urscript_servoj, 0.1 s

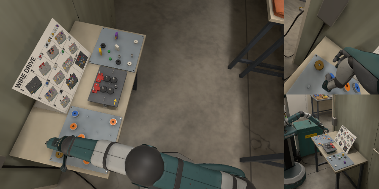R joints -74 60 76 7 5, 241 677 914, -5 2 -100, 36 93 0, 30, tips 16 16 107, 16 78 107, 6 44 74. Torso joints 728. Base. Camera 138 330 1827, 39 -5 -92, -2 -100 5
servoj([-1.2829, 1.0422, 1.3324, 0.1196, 0.0947])
rq_move(175)
set_thumb([0.016, 0.016, 0.107])
set_index([0.016, 0.078, 0.107])
set_middle([0.006, 0.044, 0.074])
set_torso([0.728])
set_base([0.000, 0.000, 0.0000])

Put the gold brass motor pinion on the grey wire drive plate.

servoj([-1.3048, 1.0689, 1.3117, 0.1085, 0.0830])
rq_move(176)
set_index([0.015, 0.078, 0.107])
set_middle([0.006, 0.044, 0.073])
set_base([0.000, 0.000, -0.0003])
